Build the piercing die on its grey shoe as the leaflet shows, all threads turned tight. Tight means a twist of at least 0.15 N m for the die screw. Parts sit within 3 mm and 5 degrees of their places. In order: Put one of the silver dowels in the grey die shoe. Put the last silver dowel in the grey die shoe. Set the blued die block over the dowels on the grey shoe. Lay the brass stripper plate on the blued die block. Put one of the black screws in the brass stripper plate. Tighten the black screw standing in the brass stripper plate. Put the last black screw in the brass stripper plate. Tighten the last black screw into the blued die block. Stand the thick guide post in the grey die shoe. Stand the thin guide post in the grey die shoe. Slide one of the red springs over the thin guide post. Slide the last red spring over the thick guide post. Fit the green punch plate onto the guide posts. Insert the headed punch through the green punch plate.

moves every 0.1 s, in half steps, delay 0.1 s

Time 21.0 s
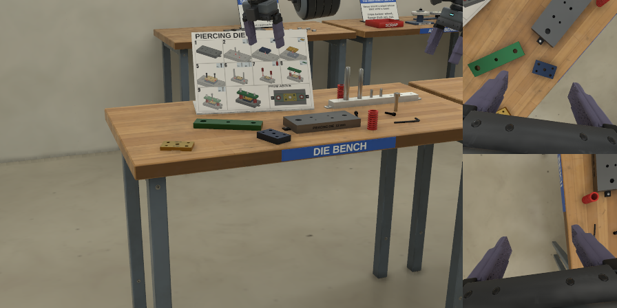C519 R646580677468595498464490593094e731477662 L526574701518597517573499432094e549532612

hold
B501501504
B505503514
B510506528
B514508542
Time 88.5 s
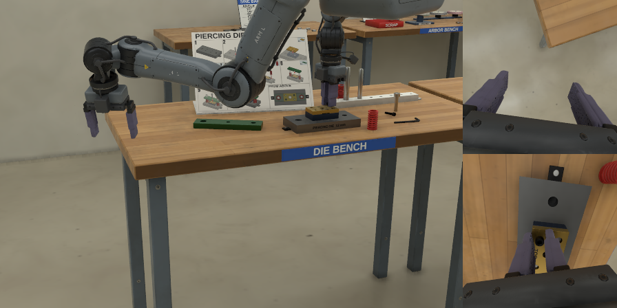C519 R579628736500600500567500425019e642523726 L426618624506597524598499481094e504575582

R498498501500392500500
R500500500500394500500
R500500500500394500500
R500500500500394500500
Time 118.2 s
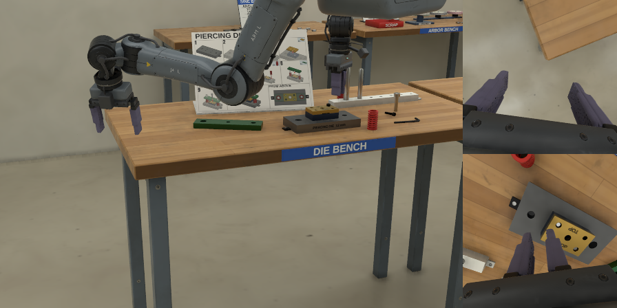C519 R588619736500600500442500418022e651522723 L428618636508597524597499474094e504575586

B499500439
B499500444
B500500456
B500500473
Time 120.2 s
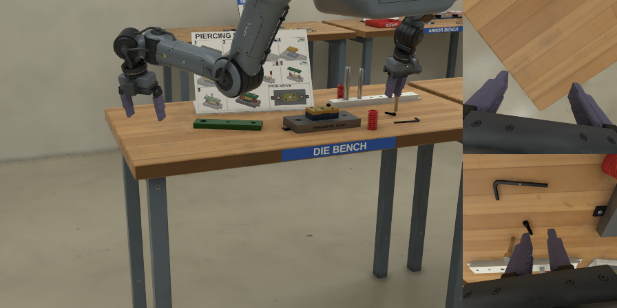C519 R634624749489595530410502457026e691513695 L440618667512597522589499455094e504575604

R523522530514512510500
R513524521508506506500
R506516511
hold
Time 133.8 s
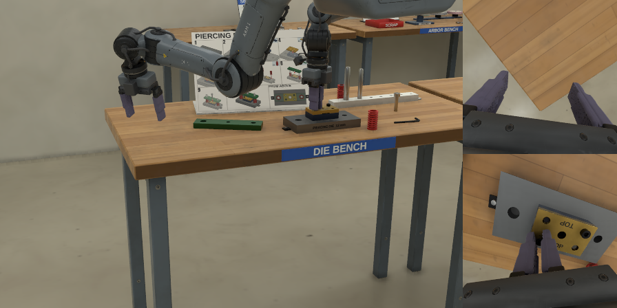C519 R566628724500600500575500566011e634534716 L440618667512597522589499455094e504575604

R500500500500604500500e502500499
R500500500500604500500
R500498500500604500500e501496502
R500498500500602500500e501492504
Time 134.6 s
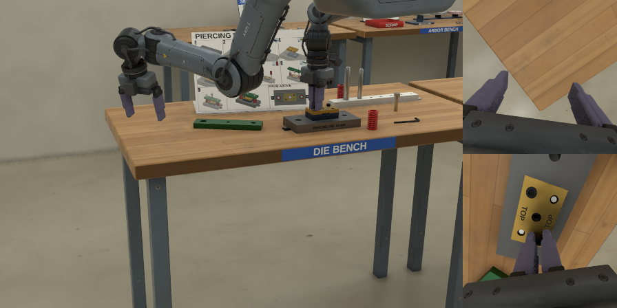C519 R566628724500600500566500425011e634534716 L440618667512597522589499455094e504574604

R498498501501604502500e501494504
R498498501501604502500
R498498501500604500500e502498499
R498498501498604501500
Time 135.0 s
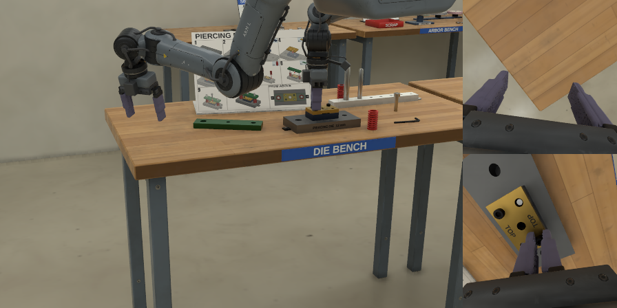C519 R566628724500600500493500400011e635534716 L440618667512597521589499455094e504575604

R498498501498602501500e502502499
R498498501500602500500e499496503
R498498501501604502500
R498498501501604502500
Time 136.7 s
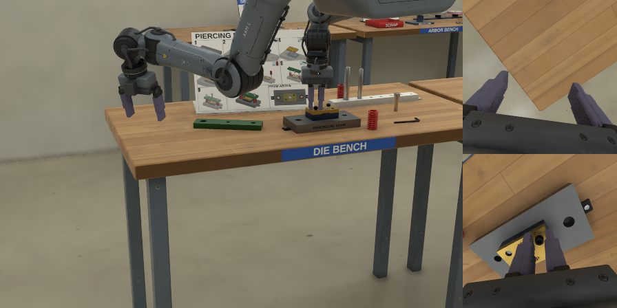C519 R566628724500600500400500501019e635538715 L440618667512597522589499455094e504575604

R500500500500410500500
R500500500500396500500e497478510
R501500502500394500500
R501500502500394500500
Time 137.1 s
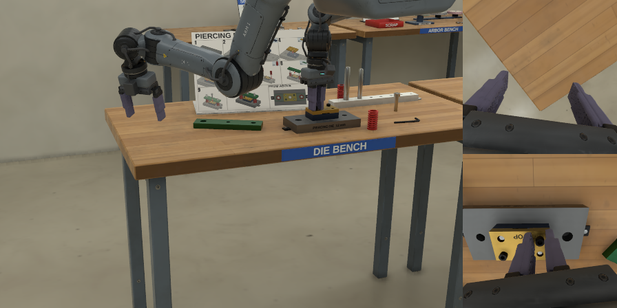C519 R566628724500600500417500444019e635535716 L440618667512597522589499455094e504575604

R500500500500394500500
R500500500500394500500
R500500500502394499500e495474510
R500498500502392499500
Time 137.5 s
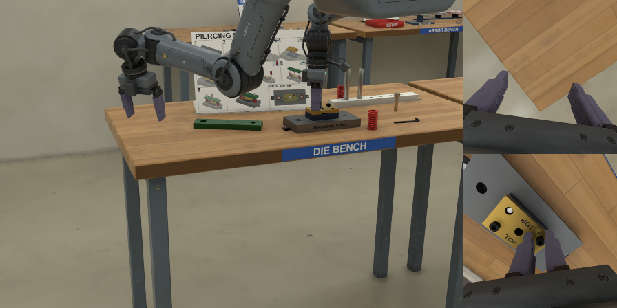C519 R566628724500600500484500401019e634531717 L440618667512597522589499455094e504575604

R500498500500392500500
R500500500500394500500
R500500500500394500500
R500500500500394500500
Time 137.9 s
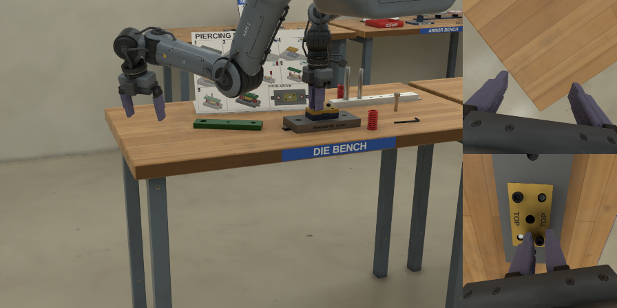C519 R567628724500600500561500421019e632526719 L440618667512597522589499455094e504575604

R500500500500394500500e490474508
R500500500500394500500
R498500501500392500500
R499500498500392500500
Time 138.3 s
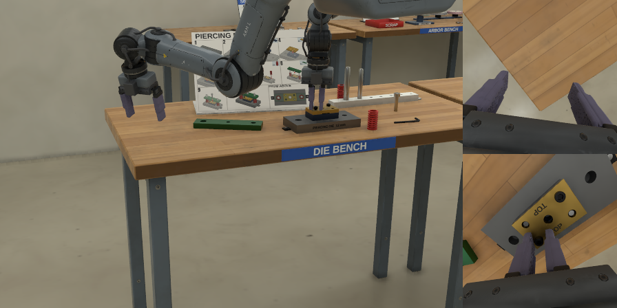C519 R567628724500600500599500489019e630522721 L440618667512597522589499455094e504575604

R499500498500394500500
R500500500503394501500e485476505
R500500500501394502500
R500498500500394500500
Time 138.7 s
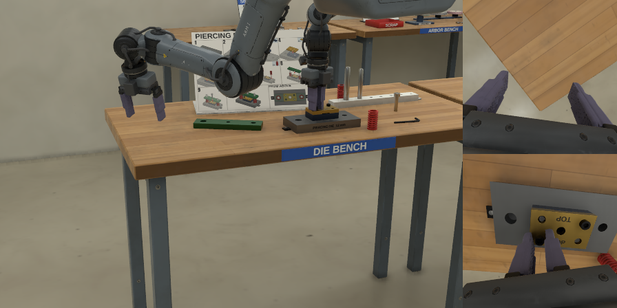C519 R566628724500600500576500565019e627517722 L440618667512597522589499455094e504575604

R501500502500394500500
R500500500500394500500
R500500500502394499500e490486501
R500498500500392500500e492492501
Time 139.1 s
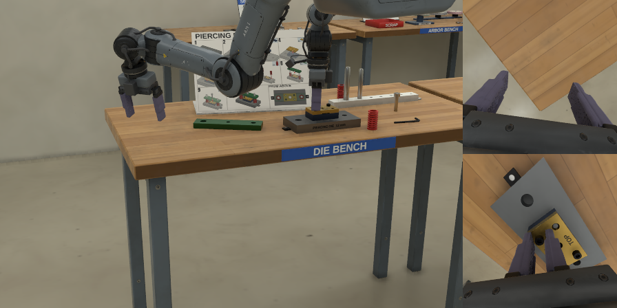C519 R567628724500600500505500600019e624512722 L440618667512597522589499455094e504575604

R500500500500392500500e498498501
R500500500500394500500
R502500499500394500500
R498498501500394500500
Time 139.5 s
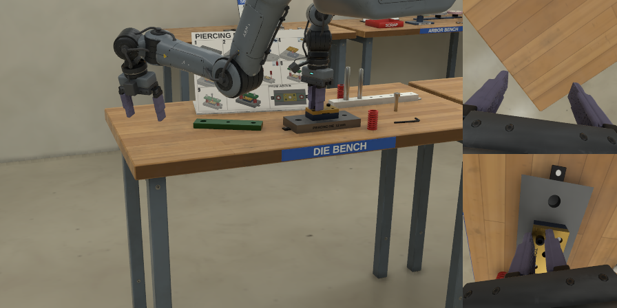C519 R567628724500600500431500572019e623511722 L440618667512597522589499455094e504575604

R500500500500402500500
R500500500500438500500
R500500500500478500500
hold
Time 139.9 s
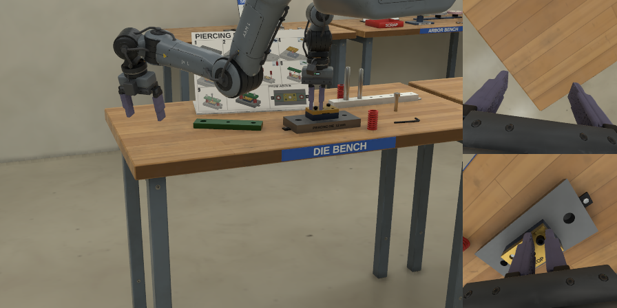C519 R566628724500600500401500514019e620506723 L440618667512597522589499455094e504575604

R500500500500500500480
hold
hold
hold
hold
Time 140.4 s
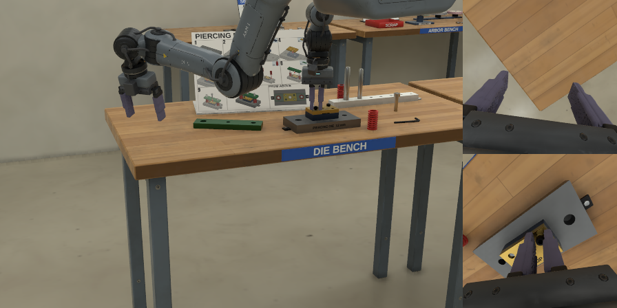C519 R566628724499600500401499512012e619506723 L440618667512597522589499455094e504575604

hold
R502500499500508500500
R502500499500546500500
R502500499500586500500
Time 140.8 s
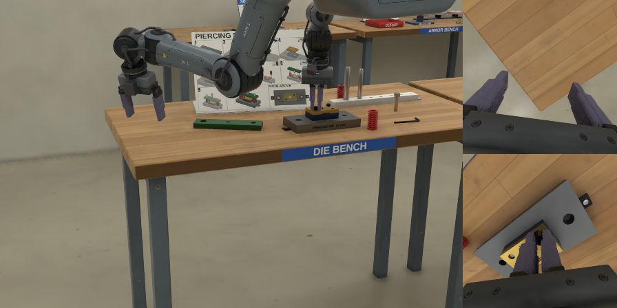C519 R566628724499600500402499519011e620506723 L440618667512597522589499455094e504575604

R502500499500604500500
R502500499500606500500
R502500499500606500500
R502500499498608501500
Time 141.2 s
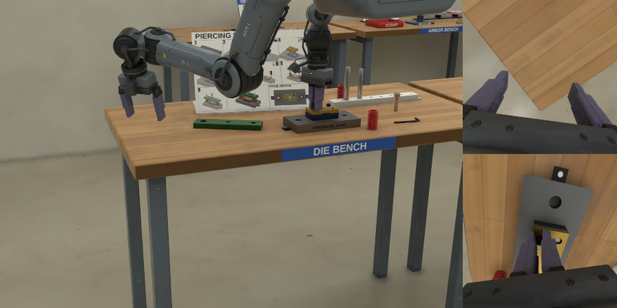C519 R566628724500600500443499582011e624512722 L440618667512597522589499455094e504575604

R502500499498606501500
R502500499500606500500e511520496
R502500499500606500500
R502500499498606501500
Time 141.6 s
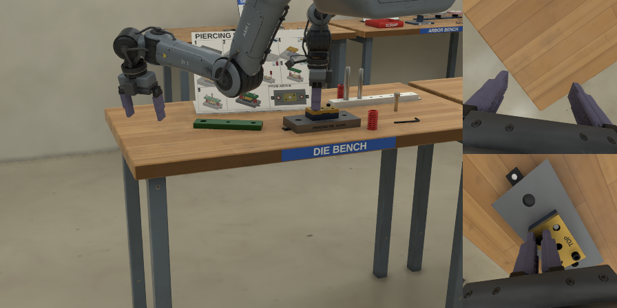C519 R566628724499600501521500598011e628517722 L440618667512597522589499455094e504575604

R502500499498608501500
R502500499498608501500
R502500499498606501500
R502500499498606501500e507516496
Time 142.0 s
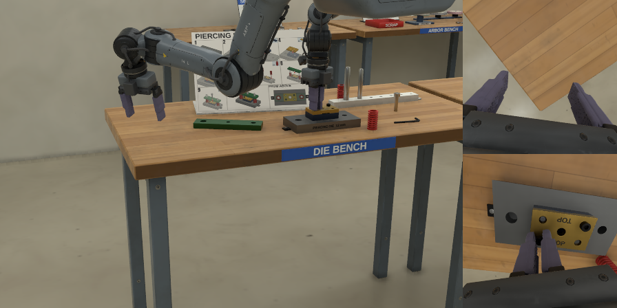C519 R566628724499600501586500552011e631522720 L440618667512597522589499455094e504574604

R502500499498606501500
R502500499498606501500
R502500499498606501500
R502500499500606500500
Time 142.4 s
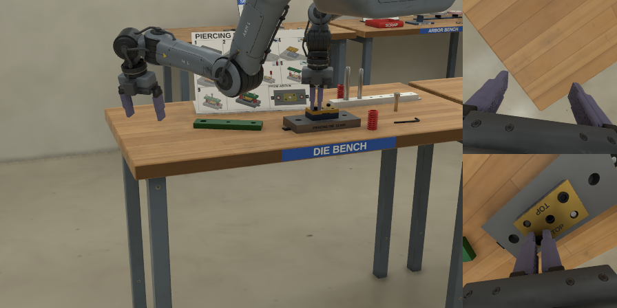C519 R566628724499600500597501474011e633526719 L440618667512597522589499455094e504574604

R502500499499608498500
R502500499498608501500e502514495
R502500499498606501500
R502500499498606501500
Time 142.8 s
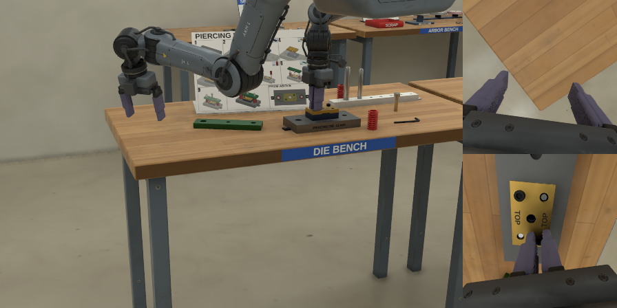C519 R566628724499600500547501412011e634531718 L440618667512597522589499455094e504574604

R502498499500606500500
R502498499497606499500
R502498499498608501500e499506498
R502498499498608501500e499496503
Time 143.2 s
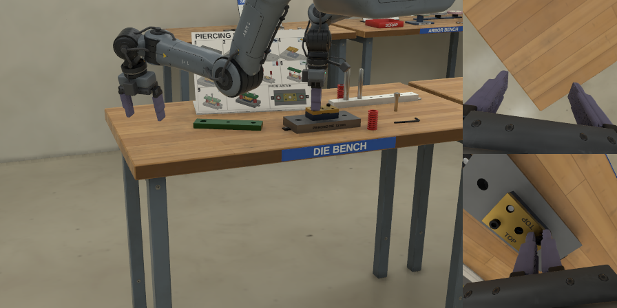C519 R566628724499600500468500405011e635535716 L440618667512597522589499455094e504574604

R502498499498606501500e499496503
R502498499498606501500e499494503
R502498499498606501500
R502498499498598501510
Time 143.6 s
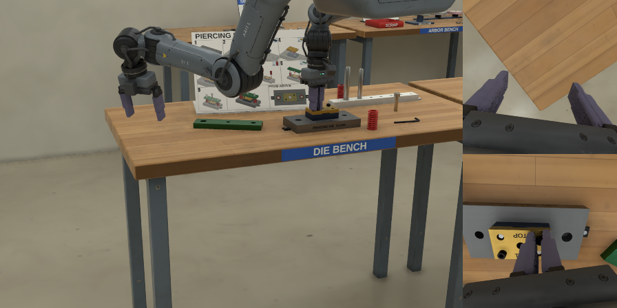C519 R566628724499600500409499458011e635534716 L440618667512597522589499455094e504575604

R502498499500562500508
R502498499500522500500
hold
hold
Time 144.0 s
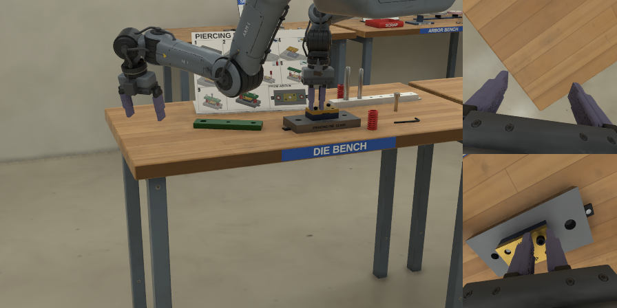C519 R567628724499600501400499495020e636536715 L440618667512597522589499455094e504574604

hold
hold
hold
R498500501500490500500
R498500501500472500500
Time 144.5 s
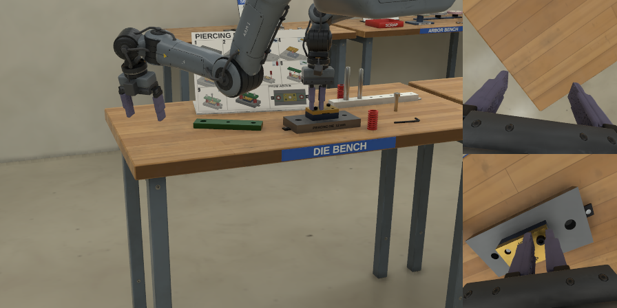C519 R567628724499600500400499494019e636536715 L440618667512597522589499455094e504574604

R498500501500440500500e494484508
R501500502500412500500
R501498502500398500500
R500500500502394499500
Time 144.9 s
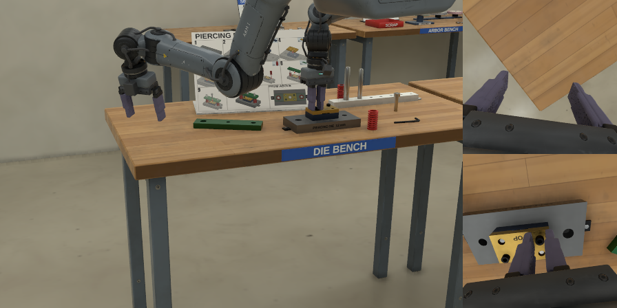C519 R566628724499600500412499453019e635534716 L440618667512597522589499455094e504575604

R499500498502394499500
R499500498500396500500e492478509
R500500500500396500500
R501498502500396500500
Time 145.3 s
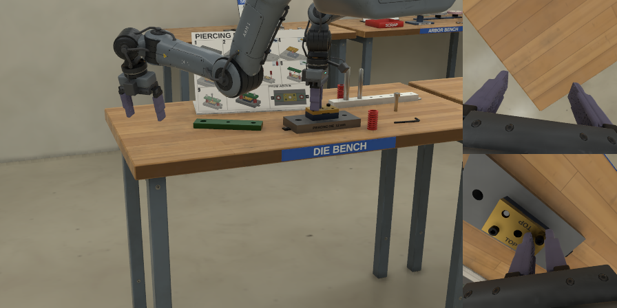C519 R566628724499600500472500404019e634530718 L440618667512597522589499455094e504575604

R500500500502394499500
R500500500502394499500
R500500500500396500500e488476508
R500500500500396500500
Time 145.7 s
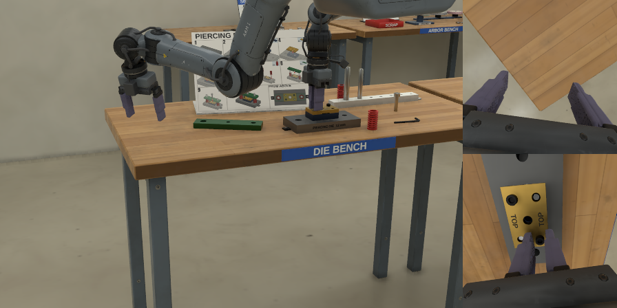C519 R566628724499600500550501413019e632526719 L440618667512597522589499455094e504575604

R500500500502396499500
R499500498500396500500
R500498500500394500500
R501498502502394499500e489474506
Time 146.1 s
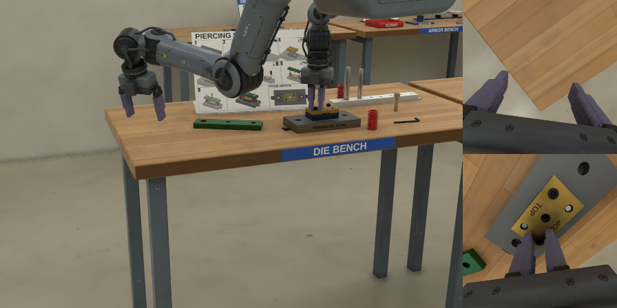C519 R566628724499600500597501475019e630522721 L440618667512597522589499455094e504575604

R500500500500396500500
R498500501500396500500
R500500500500394500500e482476504
R500500500500396500500
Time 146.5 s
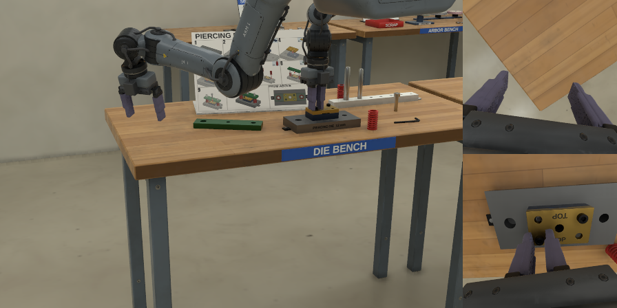C519 R566628724499600500585500552019e627517722 L440618667512597522589499455094e504575604

R500500500500396500500
R500500500502396499500
R500500500500394500500e496486501
R500500500500394500500e504498501
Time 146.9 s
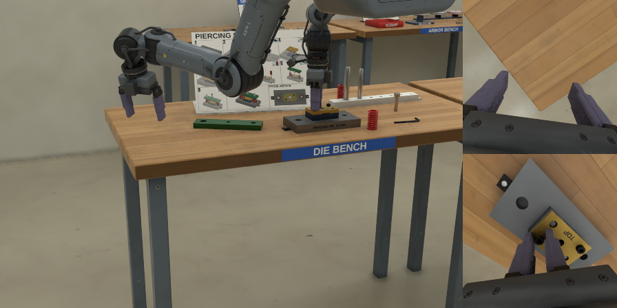C519 R566628724500600500523500597019e624511722 L440618667512597522589499455094e504574604

R502500499500396500500e500500500
R500500500500396500500e502502499
R498500501500396500500
R502500499500396500500
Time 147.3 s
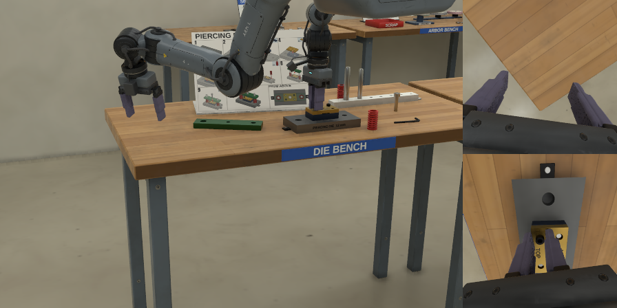C519 R566628724500600500446500584019e624511722 L440618667512597522589499455094e504574604

R500498500500394500500
R500500500500402500500
R498500501501440502500
R500500500500480500500
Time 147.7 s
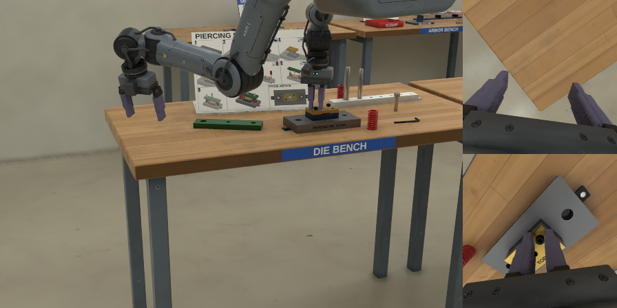C519 R566628724500600500402500521019e620507723 L440618667512597522589499455094e504574604

hold
R500500500500500500480
hold
hold
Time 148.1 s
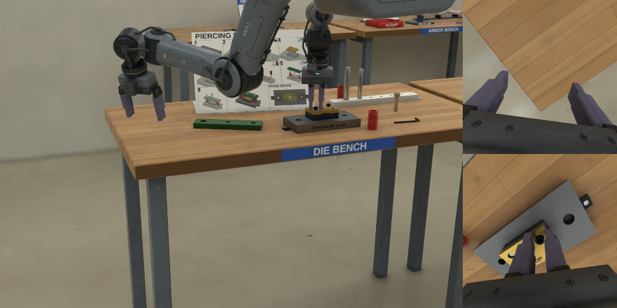C519 R566628724499600500401499512019e620506723 L440618667512597522589499455094e504574604

hold
hold
hold
R500500500500508500500
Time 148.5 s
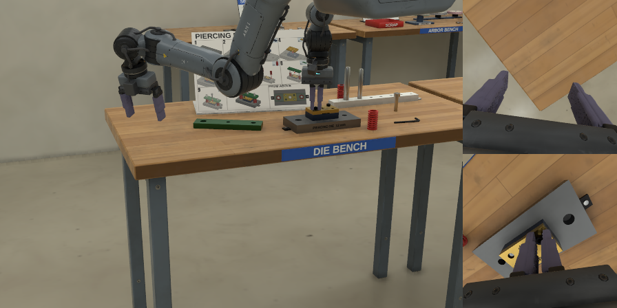C519 R566628724499600500401499512011e620506723 L440618667512597522589499455094e504574604

R500500500500546500500
R500500500500586500500
R500500500500602500500
R500500500500606500500
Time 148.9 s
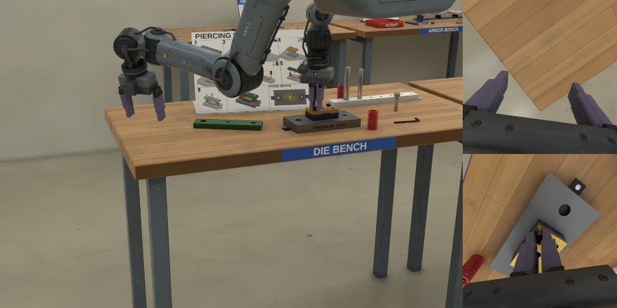C519 R566628724499600500416499554011e622509723 L440618667512597522589499455094e504575604

R500500500500606500500
R500500500498606501500
R500500500498606501500
R500500500500606500500
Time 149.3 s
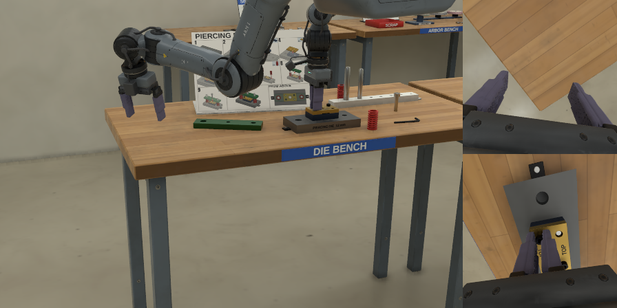C519 R566628724500600500480500598011e626515722 L440618667512597522589499455094e504574604

R500500500500606500500
R500500500498608501500
R500500500498608501500e509516497
R500500500500606500500
